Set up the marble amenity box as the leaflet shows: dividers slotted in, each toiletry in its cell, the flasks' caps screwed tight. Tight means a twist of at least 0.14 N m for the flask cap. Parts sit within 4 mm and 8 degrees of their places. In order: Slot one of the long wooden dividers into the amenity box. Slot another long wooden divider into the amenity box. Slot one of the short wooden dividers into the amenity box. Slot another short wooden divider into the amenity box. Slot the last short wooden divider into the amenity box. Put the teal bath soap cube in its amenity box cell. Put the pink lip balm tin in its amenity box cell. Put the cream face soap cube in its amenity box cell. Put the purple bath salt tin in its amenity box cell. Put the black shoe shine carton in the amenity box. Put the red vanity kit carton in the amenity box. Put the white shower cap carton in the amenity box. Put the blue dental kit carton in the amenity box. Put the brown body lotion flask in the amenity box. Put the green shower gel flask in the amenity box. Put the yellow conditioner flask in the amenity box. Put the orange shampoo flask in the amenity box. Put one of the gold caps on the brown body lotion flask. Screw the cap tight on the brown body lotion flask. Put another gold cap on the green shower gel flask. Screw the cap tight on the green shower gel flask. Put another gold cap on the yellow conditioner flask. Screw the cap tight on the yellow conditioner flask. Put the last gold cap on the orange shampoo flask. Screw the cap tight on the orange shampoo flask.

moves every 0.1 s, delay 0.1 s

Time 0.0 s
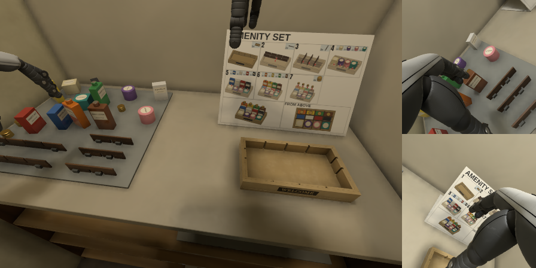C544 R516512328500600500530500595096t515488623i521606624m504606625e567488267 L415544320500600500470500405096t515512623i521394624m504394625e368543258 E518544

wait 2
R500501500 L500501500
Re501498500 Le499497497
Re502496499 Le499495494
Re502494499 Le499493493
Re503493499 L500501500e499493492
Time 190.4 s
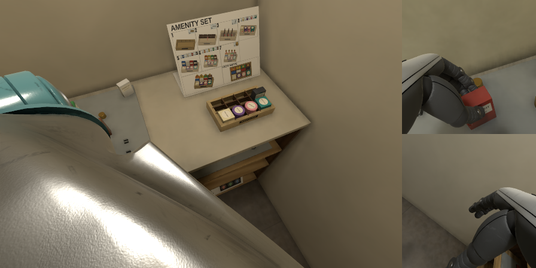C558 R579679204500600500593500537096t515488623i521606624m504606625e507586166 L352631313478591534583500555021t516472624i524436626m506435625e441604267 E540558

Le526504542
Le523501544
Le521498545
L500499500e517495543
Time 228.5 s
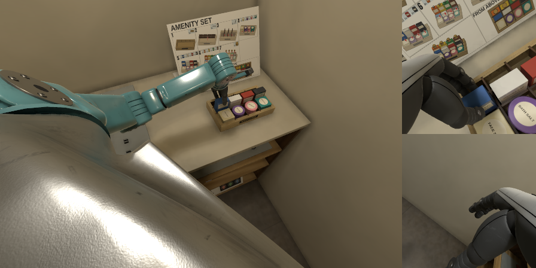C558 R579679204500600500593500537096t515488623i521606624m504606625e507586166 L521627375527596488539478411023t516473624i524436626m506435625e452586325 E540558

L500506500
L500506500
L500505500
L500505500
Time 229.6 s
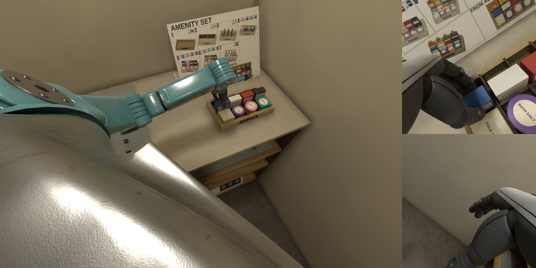C558 R579679204500600500593500537096t515488623i521606624m504606625e507586166 L521630375527596488539478411023t516473624i524436626m507435625e453587324 E540558

L500500500t500501500i500499500m500499500
L500498500t500501500i500498500m500498500
L500492499t500501500i500498500m500498500
L498485500t500502500i500497500m500497500
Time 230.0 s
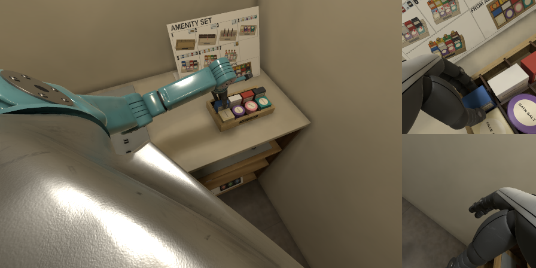C558 R579679204500600500593500537096t515488623i521606624m504606625e507586166 L521629374526596488539478411028t515475624i524433626m507432625e453586324 E540558

L490480498t500508500i500490500m500492500
L480477495t500507500i500491499
L465480491501499499500t500504500e463495500
L452484488502499499500
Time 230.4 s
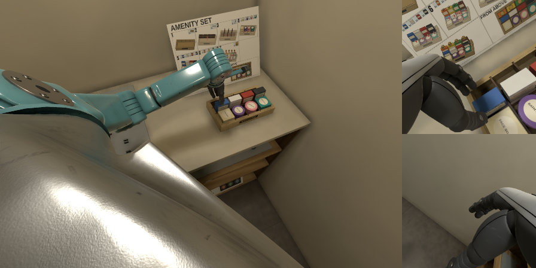C558 R579679204500600500593500537096t515488623i521606624m504606625e507586166 L513620373527596489540479411043t515482624i524424625m507425626e444585325 E540558

L446488486503499499500i499500500
L445490486503499499500
L445490486504498499500
L445490486504498499500
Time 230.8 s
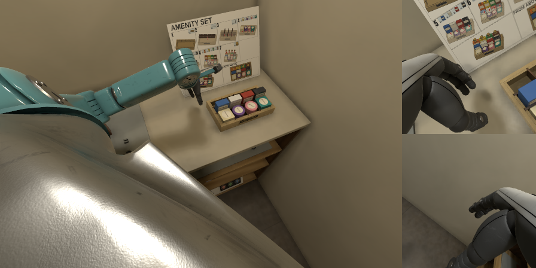C558 R579679204500600500593500537096t515488623i521606624m504606625e507586166 L490616367529596495541483410043t515482624i524424625m507424626e420580319 E540558

L446490485504498499500
L448490486504499498500e450476465
L448491486504499498500e458485452
L446492485504498499500
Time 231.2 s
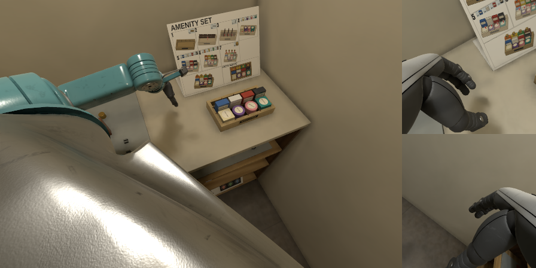C558 R579679204500600500593500537096t515488623i521606624m504606625e507586166 L469611361532595502542487410043t515482624i523424625m507424626e398570304 E540558

L444493485505498500500
L443494486505498500500
L443495486505497499500e491500426
L444496486505497499500e505509425
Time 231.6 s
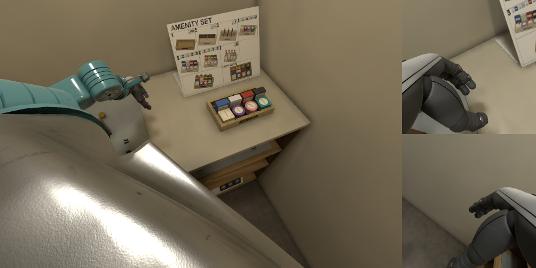C558 R579679204500600500593500537096t515488623i521606624m504606625e507586166 L446608355534594509544493411043t515482624i523424625m507424626e389567275 E540558

L444499486505498499500e517514429
L444502486504498499500e522513438
L444505485504498499500e526513449
L445508485504498500500e526511460
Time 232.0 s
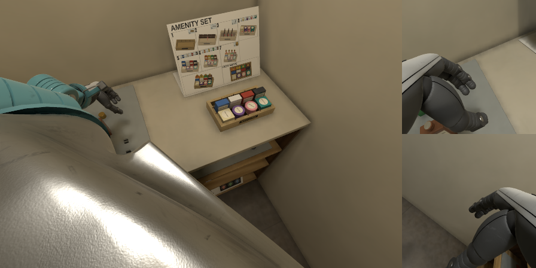C558 R579679204500600500593500537096t515488623i521606624m504606625e507586166 L422609349535592516547497412043t515482624i523424625m507424626e398572249 E540558

L448511486504499500500e516502471
L453512488
L466511492
L480510495
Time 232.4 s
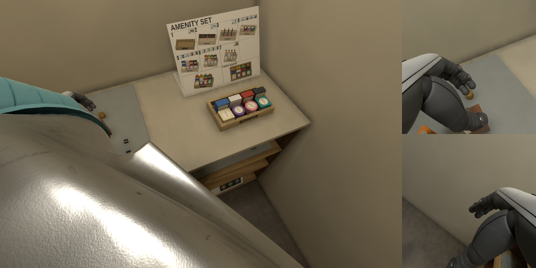C558 R579678204500600500593500537096t515488623i521606624m504606625e507586166 L403613344535591520548500412043t515482624i523424625m507424626e401570240 E540558

L491507498
hold
hold
hold
hold
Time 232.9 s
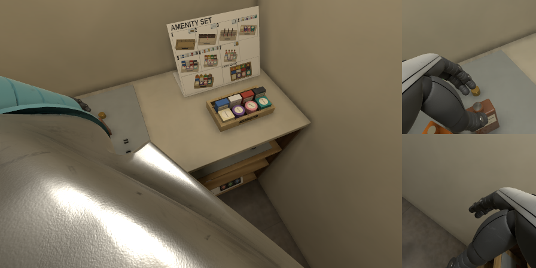C558 R579679204500600500593500537096t515488623i521606624m504606625e507586166 L401615344535592520548500412043t515482624i523424625m507424626e401570240 E540558

L500506501t500498500i500502500m500503500
L500513501t500495500i500505500m500505500
L500520501t500495500m500505500
L500523501t500495500i500505500m500506500
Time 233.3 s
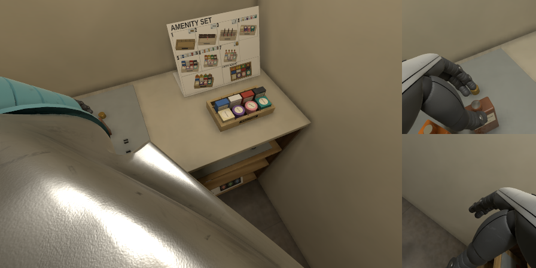C558 R579679204500600500593500537096t515488623i521606624m504606625e507586166 L401619344535592519548500412035t515478624i523428625m507429626e402572241 E540558

L500520501t500496500i500505500m500506500
L500514500t500496500i500505500m500506500
L500507500t500496500i500505500m500506500
Lt500496500i500505500m500501500
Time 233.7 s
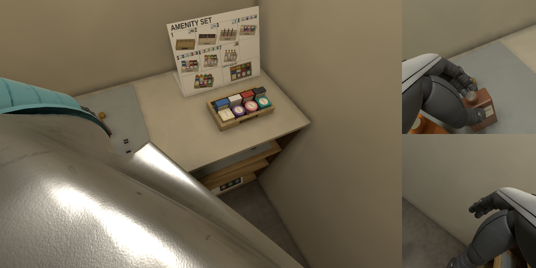C558 R579679204500600500593500537096t515488623i521606624m504606625e507586166 L401625344535592520548501412025t516474625i523434625m507435626e403574241 E540558

Lt500501500i500505500
Lt500495498i500502499m500504498
L500501500t501486496i499504498m499508497
Lt501478494i499507497m499511496
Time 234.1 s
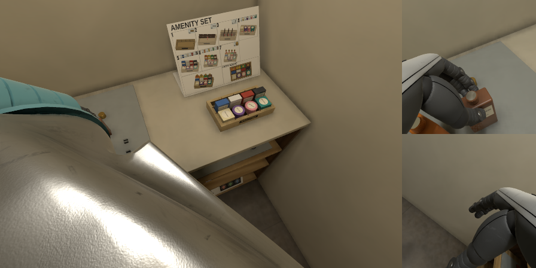C558 R579679204500600500593500537096t515488623i521606624m504606625e507586166 L401626344535592520548500412023t516474624i524436625m507436625e403575241 E540558

Lt501478494i499509497
Lt501480494
hold
Lt502481494
hold
hold
hold
Lt501480494
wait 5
L500494500
L503487501
L514481507
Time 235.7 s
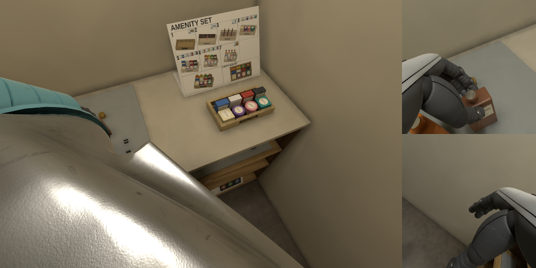C558 R579678204500600500593500537096t515488623i521606624m504606625e507586166 L401624344535592519548500412022t516472624i524436625m506436626e403574241 E540558

L526480514
L537483521
L545488524500500499500
L548490526
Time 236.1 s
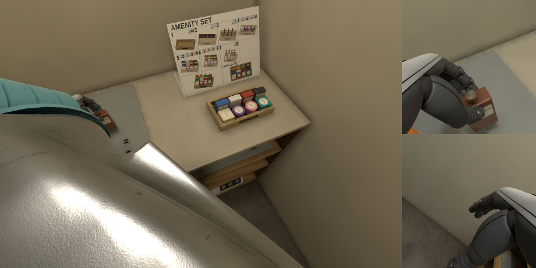C558 R579678204500600500593500537096t515488623i521606624m504606625e507586166 L413617351535592519548500412022t516472624i524436625m506436626e404580248 E540558

L549490526500501500500
L548490526
L548491526500501500500
L548491526
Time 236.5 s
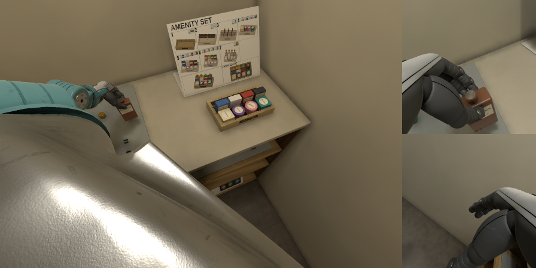C558 R579678204500600500593500537096t515488623i521606624m504606625e507586166 L433613362535592519547500412022t516472624i524436625m506436626e409589264 E540558

L549491525500502500500
L549491524
L549492524
L550493523500501499500
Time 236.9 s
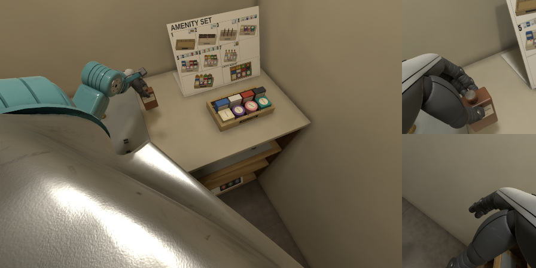C558 R579678204500600500593500537096t515488623i521606624m504606625e507586166 L453610372536592519546500411022t516472624i524436625m506436626e417595283 E540558

L551494522e527504540
L551495520500501500500
L551496519500502500500
L552498517
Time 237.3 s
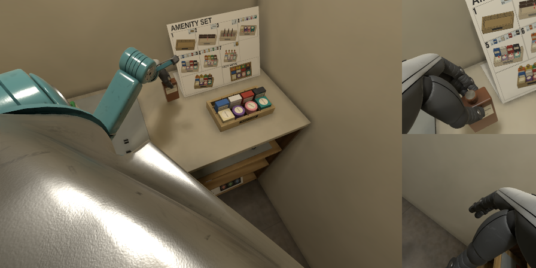C558 R579679204500600500593500537096t515488623i521606624m504606625e507586166 L474608381536592518545500410022t516472624i524436625m506436626e430597300 E540558

L553499516
L553499515500501500500
L554500514
L554501513500501499500
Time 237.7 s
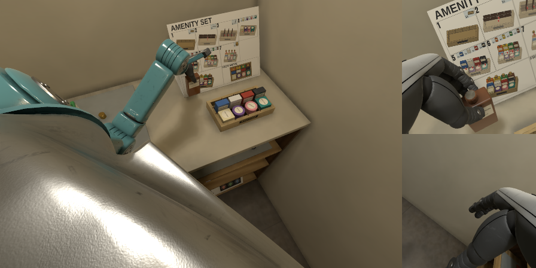C558 R579679204500600500593500537096t515488623i521606624m504606625e507586166 L496608388536592517543500410022t516472624i524436625m506436626e448596310 E540558

L554503512501502499500
L554503511
L554503510500501500500e540488513
L554503510e540485513
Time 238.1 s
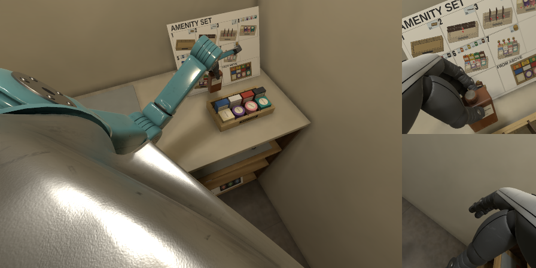C558 R579679204500600500593500537096t515488623i521606624m504606625e507586166 L519609394537592516541500409022t516472624i524436625m506436626e465592316 E540558

L554504510500501500500e536480515
L555504510e532474519
L553504510500501499500e533470519
L548505510e536470511
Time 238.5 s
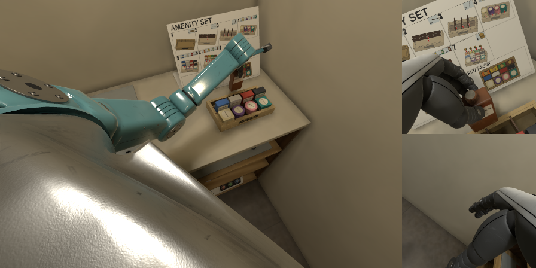C558 R579679204500600500593500537096t515488623i521606624m504606625e507586166 L542610398536592516540500409022t516472624i524436625m506436626e480582323 E540558

L543507508e538471504
L530509505
L516510503
L505507501
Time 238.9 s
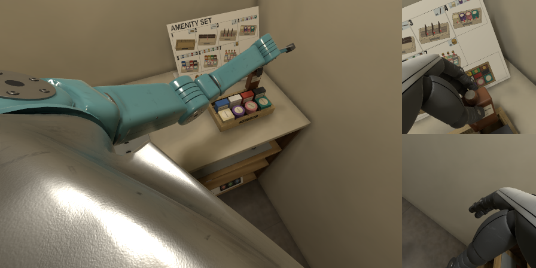C558 R579679204500600500593500537096t515488623i521606624m504606625e507586166 L557613401537592515540499408022t516472624i524436625m506436626e492572325 E540558

hold
hold
hold
L500502499
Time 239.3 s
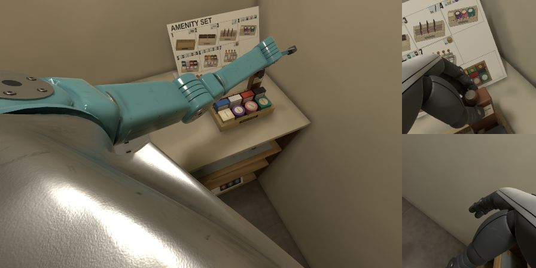C558 R579679204500600500593500537096t515488623i521606624m504606625e507586166 L558615401537592515540499408022t516472624i524436625m506436626e493572324 E540558

L500504498500500501500
L501505497
L502504497500500501500
L502504497500500501500
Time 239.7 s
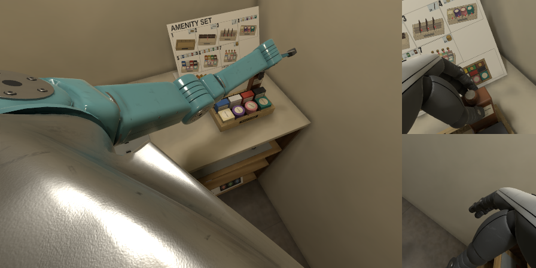C558 R579679204500600500593500537096t515488623i521606624m504606625e507586166 L558617400536592515540500408022t516472624i524436625m506436626e493572324 E540558

L501504498
L500505499
L500506499
L500506500
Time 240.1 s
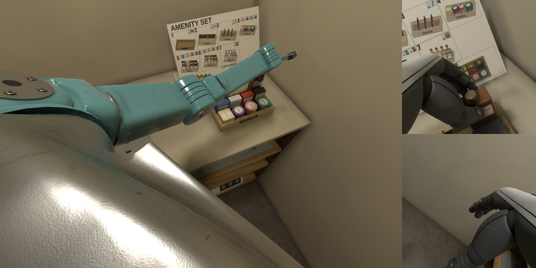C558 R579679204500600500593500537096t515488623i521606624m504606625e507586166 L558619400535592515540500408022t516472624i524436625m506436626e494572323 E540558

L500505500
L500505500
L500506500
L500506500
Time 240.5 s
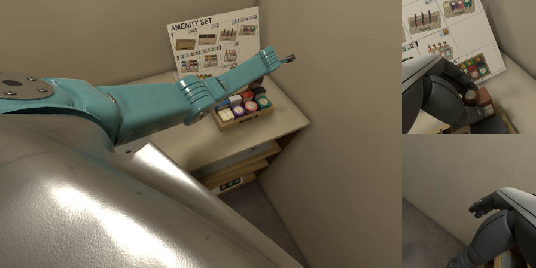C558 R579679204500600500593500537096t515488623i521606624m504606625e507586166 L559621400535592515540500408022t516472624i524436625m506436626e494572323 E540558

L500505500
L500505500
L500505500
L500505500
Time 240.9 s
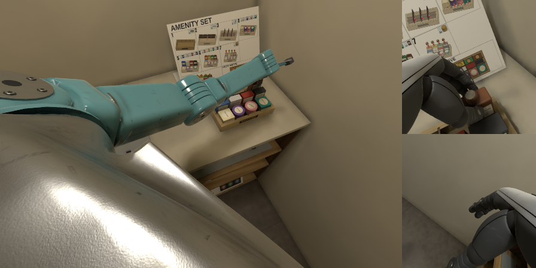C558 R579679204500600500593500537096t515488623i521606624m504606625e507586166 L559624400535592515540500408022t516472624i524436625m506436626e495572323 E540558

L500505500
L500505500
L500504500
hold
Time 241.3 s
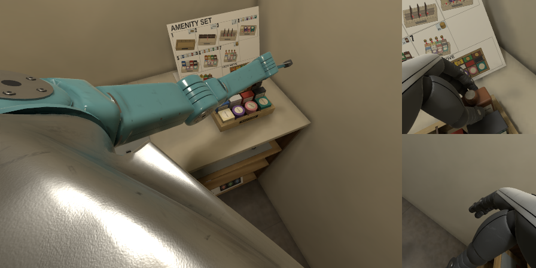C558 R579679204500600500593500537096t515488623i521606624m504606625e507586166 L559625400536592516540500408022t516472624i524436625m506436626e496572323 E540558

L500502500
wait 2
Lt502485496i499507498m500508497
L500501500t501495499i500502499m500503499
L500500500t500501500i500499500m500499500
L500499500i500499500
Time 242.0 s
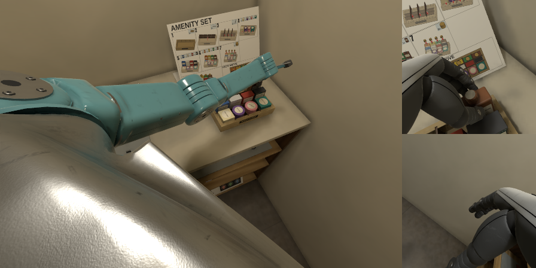C558 R579679204500600500593500537096t515488623i521606624m504606625e507586166 L559625400536592516540500408023t516473624i524435625m507435626e496572323 E540558

L500493500t500501500i500498500m500498500
L499486500t500502500i500498500m500498500
L490481498t500505500i500494500m500493500
L478482496t499508500i500492501m500491500
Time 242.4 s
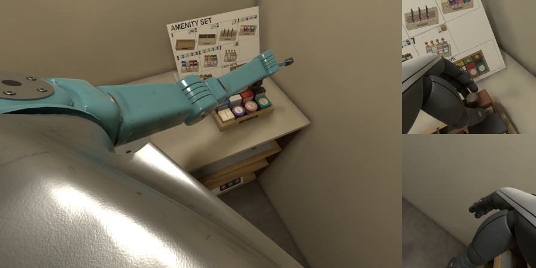C558 R579679204500600500593500537096t515488623i521606624m504606625e507586166 L558622400536592515540500408028t516476624i524432625m507433626e493574323 E540558

L462489493500497500500t499506500i500493500e461528500
L450497491500495500500e452529499
L444503489500492501500t500501500e452527495
L443504488500488500500e457523491
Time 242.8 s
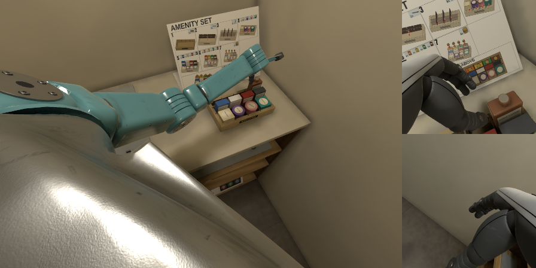C558 R579679204500600500593500537096t515488623i521606624m504606625e507586166 L541618397535592518544500410043t515482624i524425625m507424626e475585322 E540558

L443504488500485500500
L442504489500483500500
L443504489500482500500
L443505488500481500500
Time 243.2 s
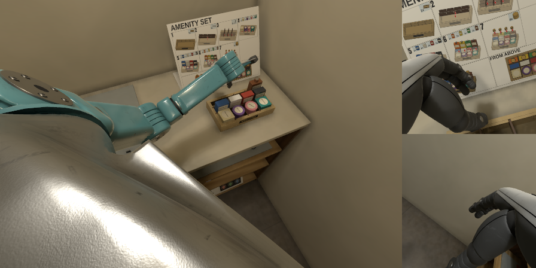C558 R579679204500600500593500537096t515488623i521606624m504606625e507586166 L518619392531592525562500422043t515482624i524424625m507424626e460593316 E540558

L443504488500481501500
L442504489500481501500e471507487
L442503489500481500500e471505487
L443503489500481500500e473504486
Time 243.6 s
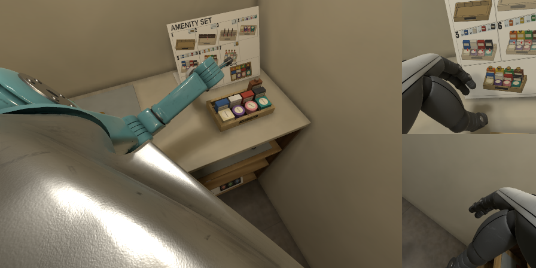C558 R579679204500600500593500537096t515488623i521606624m504606625e507586166 L494620387523592532581501441043t515482624i524424625m507424626e447596310 E540558

L443502489500482501500
L443501489500482501500
L443500489500481500500
L443500489500481500500
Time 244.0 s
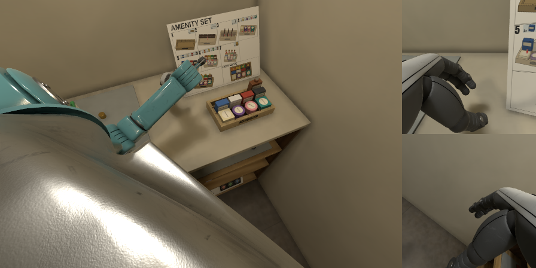C558 R579679204500600500593500537096t515488623i521606624m504606625e507586166 L470621382514592537593500464043t515482624i524424625m507424626e437598303 E540558

L443499489500482500500e478498487
L443498489500482501500e478497488
L444496489500482501500e481497489
L444496489500481501500e484497489
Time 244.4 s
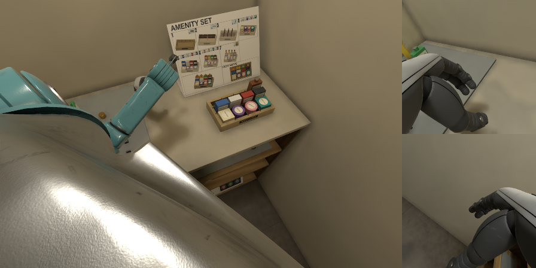C558 R579679204500600500593500537096t515488623i521606624m504606625e507586166 L446620377504591540599500489043t515482624i524424625m507424626e428597297 E540558

L444495490500481500500e485497490
L444495490500482500500e486496491
L444495489500482501500e486496493
L444494489500482501500
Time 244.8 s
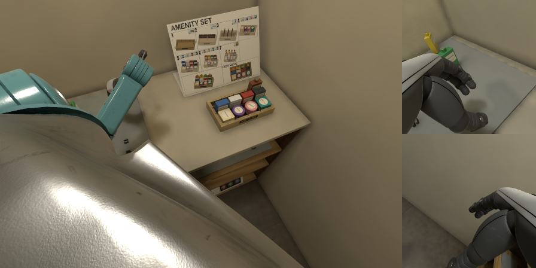C558 R579679204500600500593500537096t515488623i521606624m504606625e507586166 L422618373494591540599500515043t515482624i524424625m507424626e422596293 E540558

L444494489500482501500
L444494489500483501500
L444495490500485501500e486492498
L444494490500487500500e484491497
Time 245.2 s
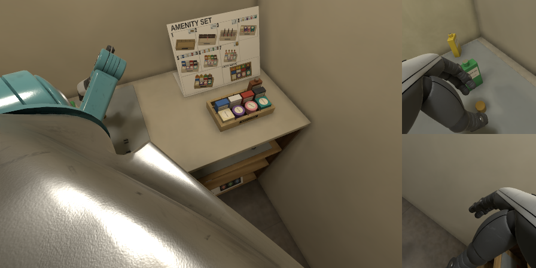C558 R579679204500600500593500537096t515488623i521606624m504606625e507586166 L398615368484591537592500539043t515482624i524424625m507424626e417593291 E540558

L446495490500491500500e484491495
L451497491500495501500e485492493
L464500493
L478503496
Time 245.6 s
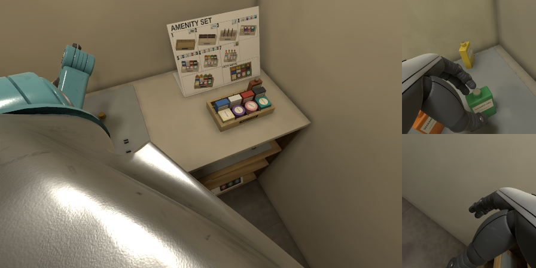C558 R579679204500600500593500537096t515488623i521606624m504606625e507586166 L376614364480591535587500549043t515482624i524424625m507424626e411590289 E540558

L490503498
hold
hold
hold
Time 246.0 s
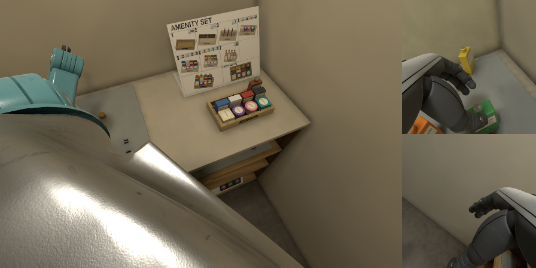C558 R579679204500600500593500537096t515488623i521606624m504606625e507586166 L372615363479591535587501549043t515482624i524424625m507424626e411590288 E540558

L500507500t500495500i500504500m500506499
L500514500500500499500
L500520501t500495500i500504500m500506499
L500523501t500496500i500504500m500505500
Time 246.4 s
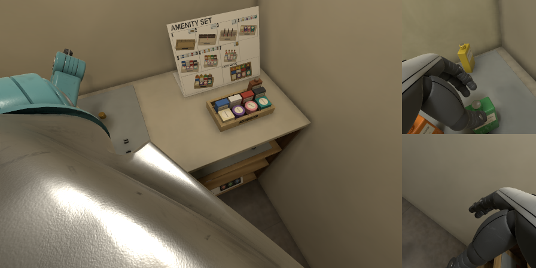C558 R579679204500600500593500537096t515488623i521606624m504606625e507586166 L372620363480591535587500549034t515478624i524428625m507430625e412591288 E540558

L500520500t500496500i500504500m500504500
L501514500t500496500i500504500m500504500
L500507500t500496500i500504500m500505500
Lt500496500i500504500m500499500
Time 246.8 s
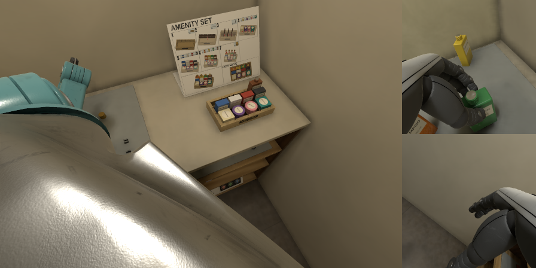C558 R579679204500600500593500537096t515488623i521606624m504606625e507586166 L372626363480591535587500549025t515474625i524433625m507434625e414592287 E540558

Lt500501500i500504500m500499500
Lt500496499i499501500m500503499
Lt501488497i499504499m499507498
Lt501480494i499507498m499510497
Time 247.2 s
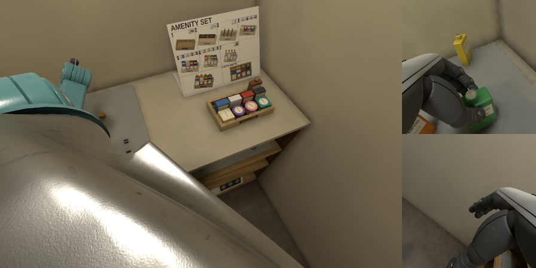C558 R579679204500600500593500537096t515488623i521606624m504606625e507586166 L372626363480591535587500549023t516473624i524435625m507435625e414592287 E540558

Lt502479493i499509497m499510496
Li499510497m500511496
hold
hold
Lt502480494
Lm499511496
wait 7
L501493500e496497501
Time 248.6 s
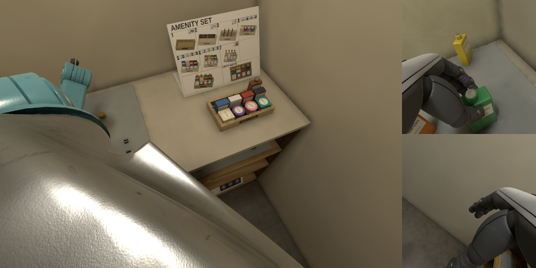C558 R579679204500600500593500537096t515488623i521606624m504606625e507586166 L372626363480591535587500549022t516472624i524435625m507435625e414592287 E540558

L504486502e495496502
L516481506
L531481510500501500500
L544484514500504500500
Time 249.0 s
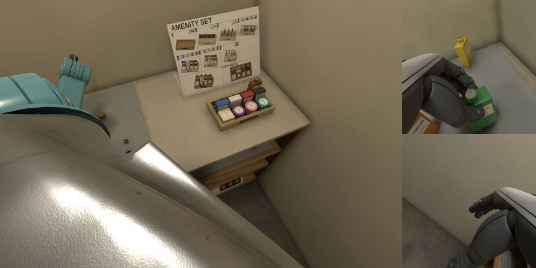C558 R579679204500600500593500537096t515488623i521606624m504606625e507586166 L377620365480591535587500549022t516472624i524435625m507435625e414592290 E540558

L550488516500508500500
L553491517500513499500e509502511
L553491517500516499500e507501510
L553491517500518500500e507501511
